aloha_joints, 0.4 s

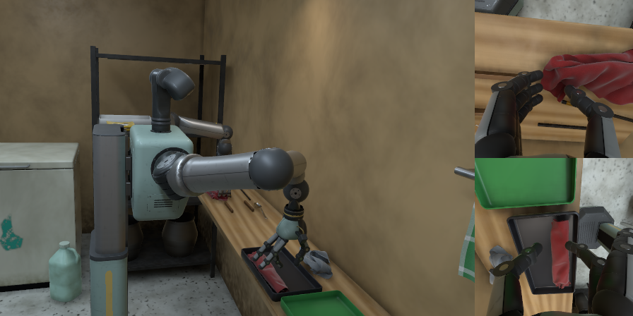R joints 126 62 -124 129 -78 12 -28, 410 -309 107, 0 0 -100, -100 -1 0, 36, tips 0 -28 145, 23 100 132, 0 26 147, -23 102 129. L joints 125 78 -135 89 -79 7 9, 440 574 42, 1 0 -100, -1 100 0, 35, tips 0 27 145, 23 -26 147, 0 -26 146, -23 -25 146. Torso joints 711. Base. Camera -110 -1334 691, 30 93 -23, 95 -29 6
[2.176, 1.368, -2.356, 1.557, -1.376, 0.120, 0.165, 0.28, 0.000, 0.027, 0.145, 0.023, -0.026, 0.147, 0.000, -0.026, 0.146, -0.023, -0.025, 0.146, 2.206, 1.074, -2.172, 2.245, -1.367, 0.207, -0.482, 0.29, 0.000, -0.028, 0.145, 0.023, 0.100, 0.132, 0.000, 0.026, 0.147, -0.023, 0.102, 0.129, 0.711, 0.000, 0.000, 0.000]

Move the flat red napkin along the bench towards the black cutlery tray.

[2.132, 1.365, -2.361, 1.554, -1.325, 0.116, 0.169, 0.39, 0.000, 0.035, 0.145, 0.023, -0.033, 0.147, 0.000, -0.033, 0.146, -0.023, -0.033, 0.146, 2.207, 1.074, -2.172, 2.245, -1.367, 0.208, -0.482, 0.29, 0.000, -0.028, 0.145, 0.023, 0.104, 0.128, 0.000, 0.027, 0.146, -0.023, 0.102, 0.129, 0.711, 0.000, 0.000, 0.000]
